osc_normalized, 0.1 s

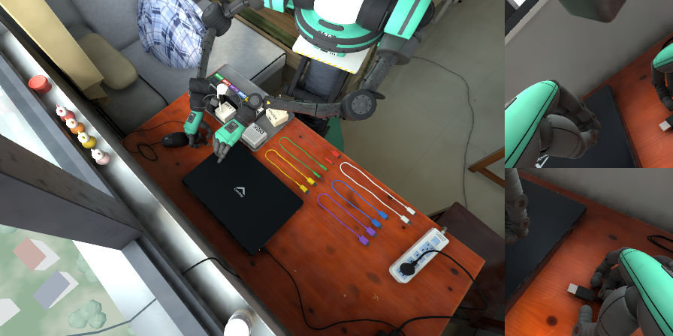R 584 -266 -4, 8 36 -93, 98 -21 1, 17, tips 17 25 106, 17 69 107, 6 44 75, -10 40 66, -21 39 59. L 612 -166 63, 41 -11 -90, -87 24 -43, 0, tips 15 -41 124, 21 -51 126, 4 -50 125, -12 -51 122, -28 -89 109. Base. Camera 917 175 878, -34 -23 -91, -49 87 -3

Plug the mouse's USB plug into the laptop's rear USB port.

[-0.006, 0.005, 0.006, 0.010, 0.011, 0.014, 0.78, 0.000, 0.000, 0.000, 0.000, 0.000, 0.000, 0.000, 0.000, 0.000, 0.000, 0.000, 0.000, 0.000, 0.000, 0.000, 0.000, 0.000, 0.000, 0.000, 0.000, 0.000, 1.00, 0.000, 0.000, 0.000, 0.000, 0.000, 0.000, 0.000, 0.000, 0.000, 0.000, 0.000, 0.000, 0.000, 0.000, 0.000, 0.000, 0.000, 0.000]
